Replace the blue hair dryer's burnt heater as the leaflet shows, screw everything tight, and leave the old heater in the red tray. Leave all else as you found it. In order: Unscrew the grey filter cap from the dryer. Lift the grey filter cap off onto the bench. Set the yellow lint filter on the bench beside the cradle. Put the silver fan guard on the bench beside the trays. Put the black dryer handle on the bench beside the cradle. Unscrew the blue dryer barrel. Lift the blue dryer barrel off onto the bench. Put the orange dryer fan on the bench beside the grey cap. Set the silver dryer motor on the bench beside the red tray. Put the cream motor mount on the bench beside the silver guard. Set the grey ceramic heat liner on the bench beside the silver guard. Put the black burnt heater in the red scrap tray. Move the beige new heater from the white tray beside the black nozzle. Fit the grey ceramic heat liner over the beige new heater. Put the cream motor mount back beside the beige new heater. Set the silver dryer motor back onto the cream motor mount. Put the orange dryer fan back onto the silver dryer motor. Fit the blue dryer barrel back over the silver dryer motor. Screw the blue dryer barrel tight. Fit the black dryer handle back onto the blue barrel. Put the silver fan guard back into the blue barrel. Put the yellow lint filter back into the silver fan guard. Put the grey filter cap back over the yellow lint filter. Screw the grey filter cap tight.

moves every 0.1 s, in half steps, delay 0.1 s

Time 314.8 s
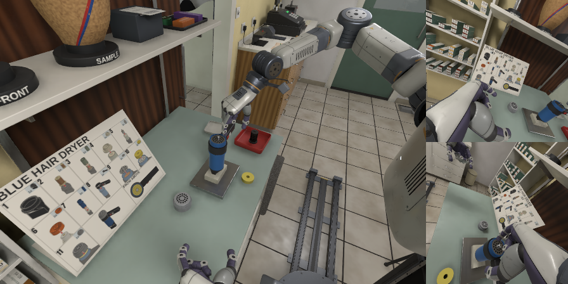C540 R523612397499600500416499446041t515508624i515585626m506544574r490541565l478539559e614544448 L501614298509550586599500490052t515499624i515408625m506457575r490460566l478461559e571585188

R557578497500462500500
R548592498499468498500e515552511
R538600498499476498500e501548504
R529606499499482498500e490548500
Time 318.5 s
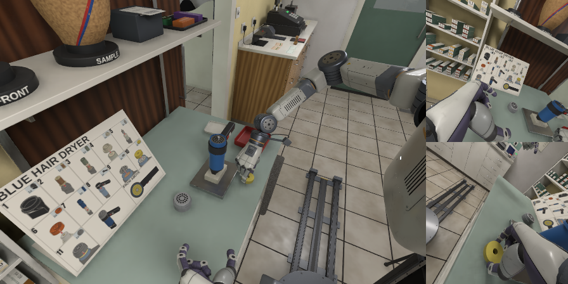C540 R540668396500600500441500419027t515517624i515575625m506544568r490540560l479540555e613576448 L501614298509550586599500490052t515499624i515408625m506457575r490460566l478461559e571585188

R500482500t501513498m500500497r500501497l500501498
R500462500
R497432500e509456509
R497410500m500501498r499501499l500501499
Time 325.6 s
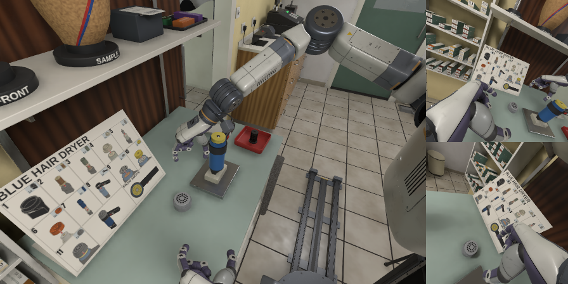C540 R485623372501600500401501485052t515501624i515592625m506544575r490541566l479539560e575539417 L501614298509550586599500490052t515499624i515408625m506457575r490460566l478461559e571585188

R467602467501534502500e462616471
R474610474500528503500e470618472
R483608483500518503500
R490598490500510500500
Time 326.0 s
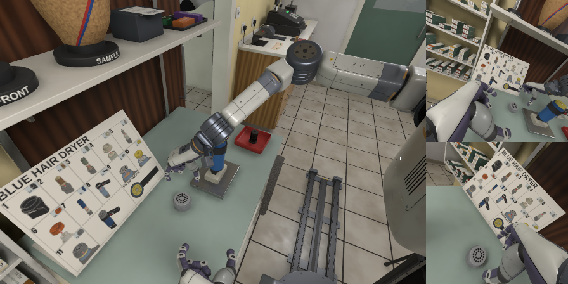C540 R479642366500600500400500506052t515501624i515592625m506544575r490541566l479539560e567559410 L501614298509550586599500490052t515499624i515408625m506457575r490460566l478461559e571585188

R497576495500506500500
R499552498
R501530502
R501514502
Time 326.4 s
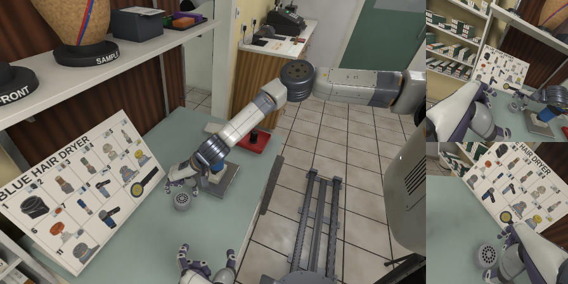C540 R478656365500600500401500510052t515501624i515592625m506544575r490541566l479539560e565571405 L501614298509550586599500490052t515499624i515408625m506457575r490460566l478461559e571585188

hold
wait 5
Ri501501500
Rt500497500i502504500m499501511
Rt500492500i505509500m498513534
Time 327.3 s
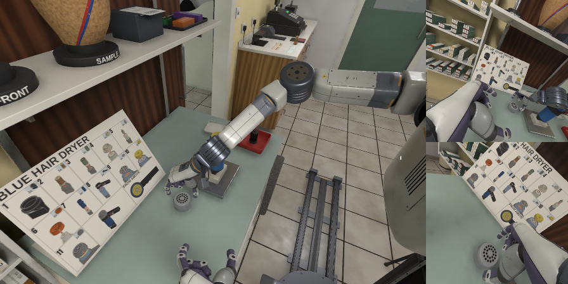C540 R478657365500600500401500510052t515501624i515593625m506543575r490541566l479539560e565572405 L501614298509550586599500490052t515499624i515408625m506457575r490460566l478461559e571584188

Rt500489499i506510499m499544547
Rt500490499i507509499m501558538
Rm502548517
Rm501526502
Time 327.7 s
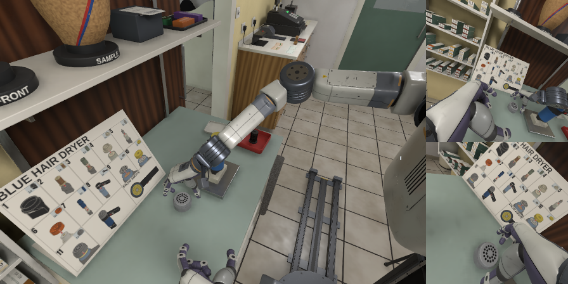C540 R478657365500600500401500510094t515489623i523605624m505590626r490541566l479539560e565572405 L501614298509550586599500490052t515499624i515408625m506457575r490460566l478461559e571584188

hold
hold
hold
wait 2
R500514500t500509501i500487501m500489500
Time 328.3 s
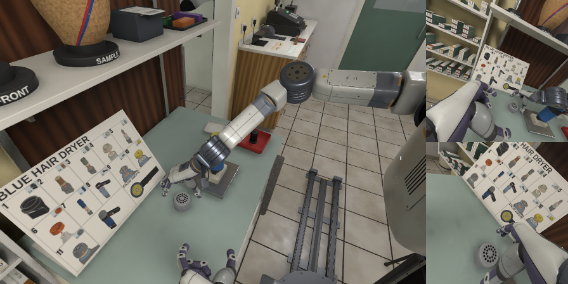C540 R478657365500600500401500510096t515488623i524606624m506606625r490541566l479539560e565572405 L501614298509550586599500490052t515499624i515408625m506457575r490460566l478461559e571584188

R500528500i500486501m500488500
R500542500t500508501i500494500m500489500
R498544501t500506500i500498500e504542492
R500538500t500506501i500497500e507540495
